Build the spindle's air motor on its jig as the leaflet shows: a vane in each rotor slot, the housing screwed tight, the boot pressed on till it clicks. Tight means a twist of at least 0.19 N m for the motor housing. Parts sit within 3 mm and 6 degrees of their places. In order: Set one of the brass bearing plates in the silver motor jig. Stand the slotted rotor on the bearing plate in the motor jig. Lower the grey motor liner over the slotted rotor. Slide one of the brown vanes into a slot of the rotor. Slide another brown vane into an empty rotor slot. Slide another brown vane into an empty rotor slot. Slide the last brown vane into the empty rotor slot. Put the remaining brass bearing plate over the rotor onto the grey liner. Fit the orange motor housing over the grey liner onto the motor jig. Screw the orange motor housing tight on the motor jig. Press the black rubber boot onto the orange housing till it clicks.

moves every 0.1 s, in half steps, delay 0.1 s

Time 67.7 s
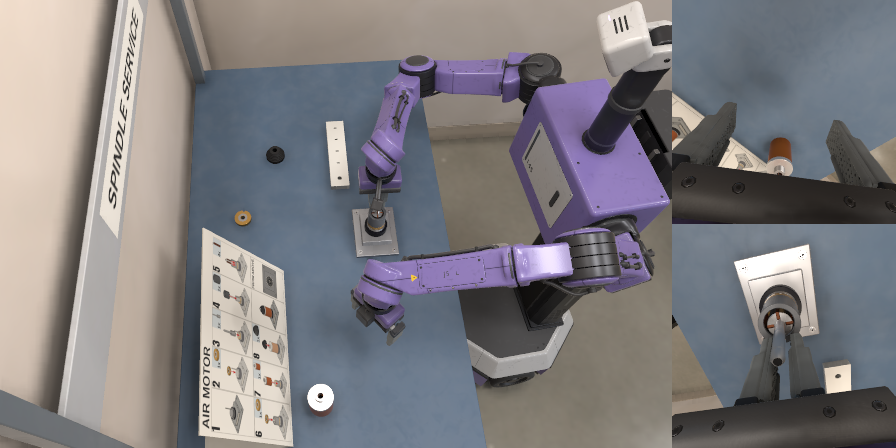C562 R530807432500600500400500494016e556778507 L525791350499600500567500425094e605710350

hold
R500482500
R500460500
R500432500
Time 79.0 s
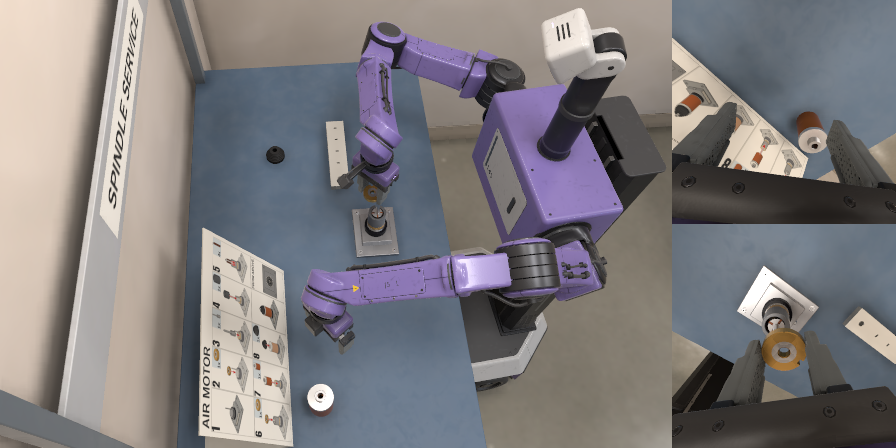C562 R527788426500600500423500563043e533752508 L501791346500600500567500425094e580710346

R510522497
hold
hold
R502500499
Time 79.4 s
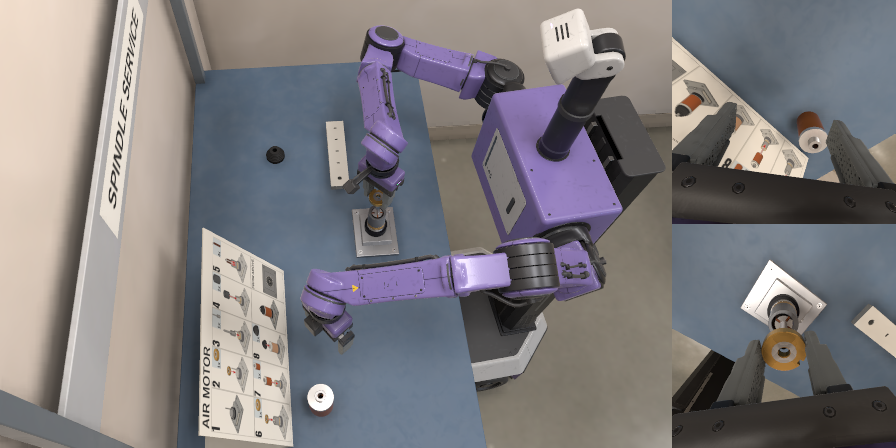C562 R529792426500600500422500563043e532755508 L500791346500600500567500425094e581710346

hold
hold
R501506502
R504512503498502501500
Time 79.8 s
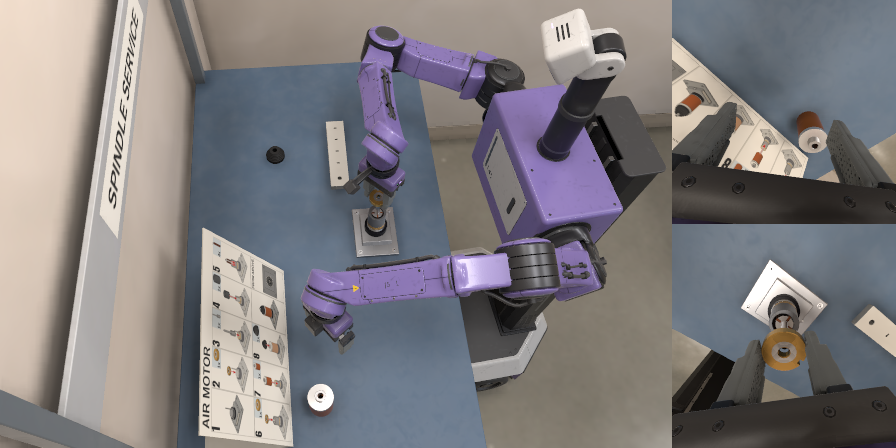C562 R529792426500600500422500563043e532755508 L500791346500600500567500425094e581710346

R504518503
R503520501
R501530502
R500542500
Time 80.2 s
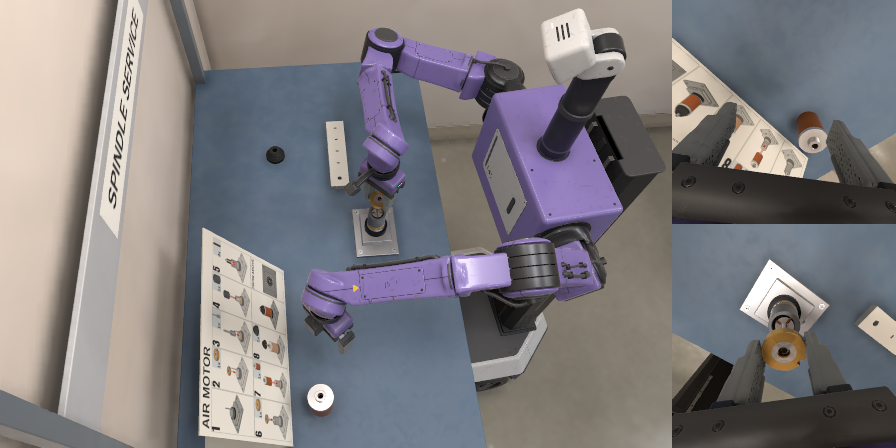C562 R530795426500600499423500564043e532757509 L500791346500600500567500425094e581710346

R500550500
R502550499
R501540502e498532501
R502530499
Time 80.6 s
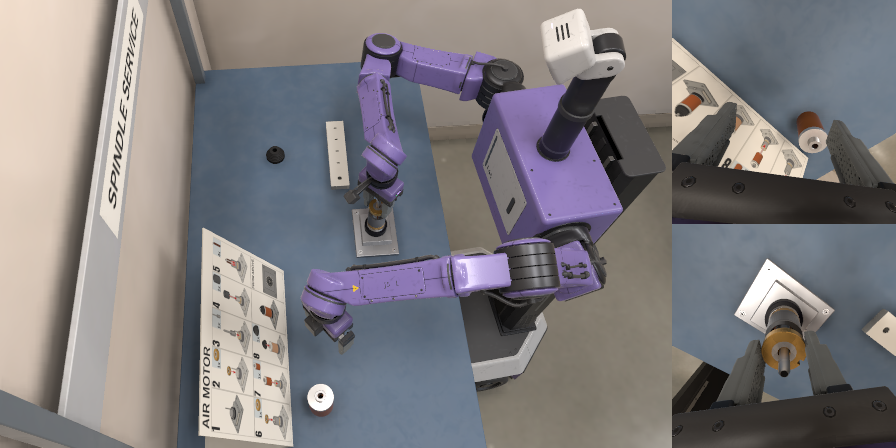C562 R530805426500600500423500564043e532764509 L500791346500600500567500425094e581710346

R500522500
R500518500
hold
hold
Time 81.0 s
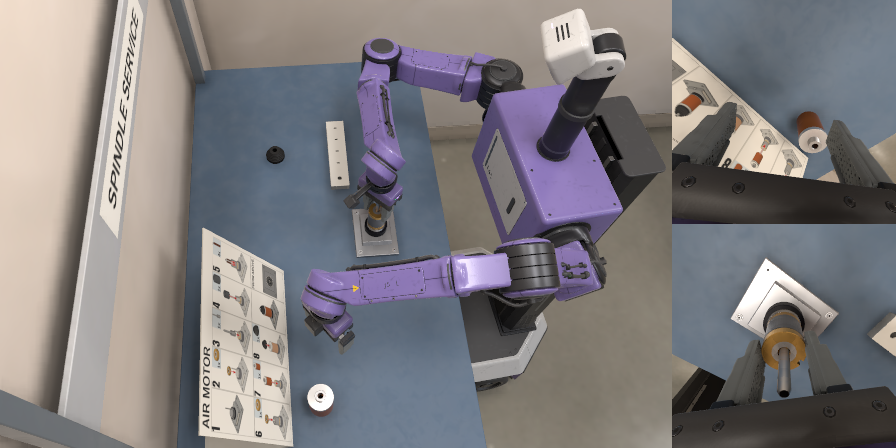C562 R530809426500600500423500564043e532766510 L500791346500600500567500425094e581710346

hold
R500500500500500500515
hold
hold
hold
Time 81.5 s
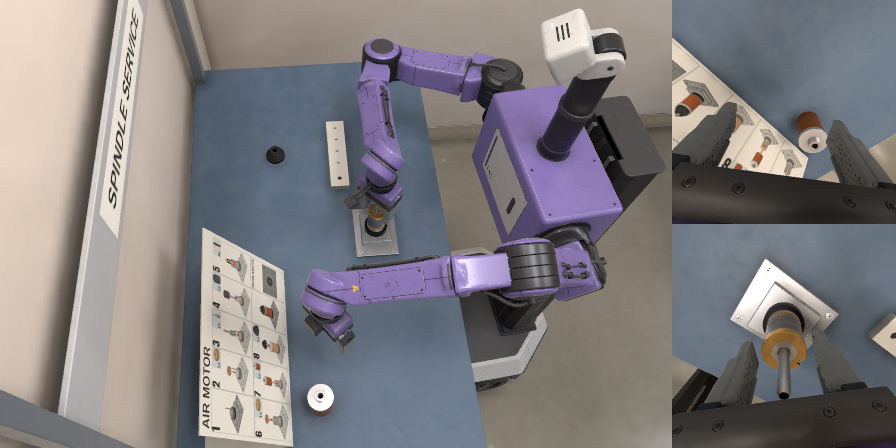C562 R530809426500600499423500564058e532767510 L500791346500600500567500425094e581710346

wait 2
R502476499 L498492487
R500450500 L495490471
R495420504e501450497 L492502446
R489408510 L489526426500500500484
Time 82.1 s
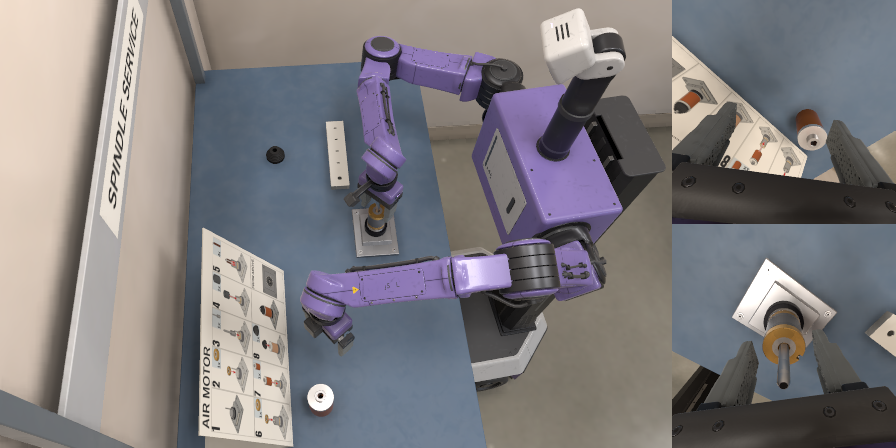C562 R530805426500600499423500564058e532764509 L500790344500600500567500425094e581711345

R478416519500502500500 L486548411
R465440530500506500514 L485564408
R445470548502508499500 L485574414
R429494565502510499500 L488578424
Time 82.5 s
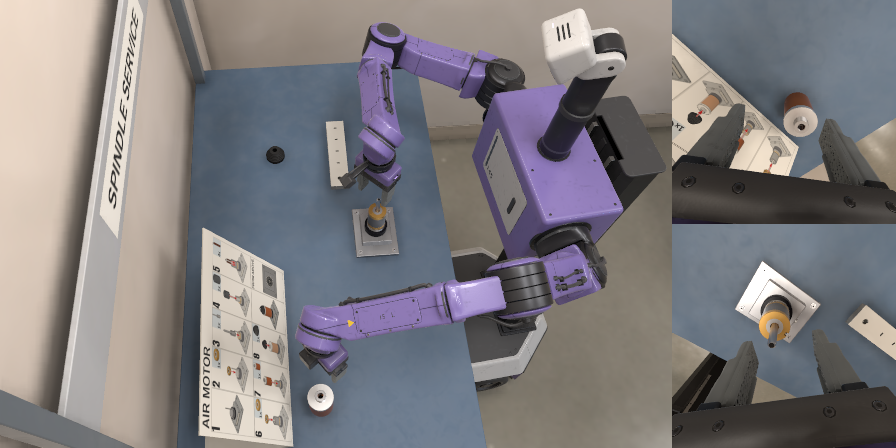C562 R526790429500600499424500565070e533755512 L498797329500600500567500425078e577717339

R418518575500512500500e516528548 L491570444
R417536577500512500500e517544550 L494556465
R417548577500512500500 L497534484
R415550578501512502500
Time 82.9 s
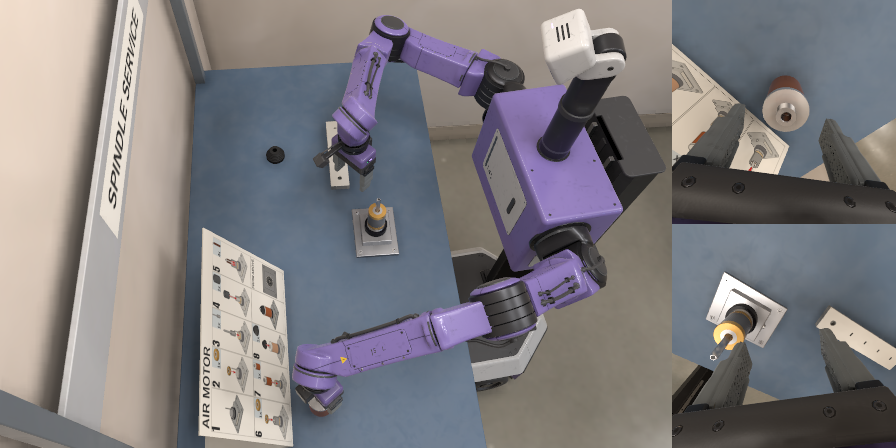C562 R512792442500600499429501570072e536758520 L496810317500600500567500425078e573725334

R415548576501512502500
R415548576501514502500
R415550576501514502500e510534515
R415550576501512502500e507536510
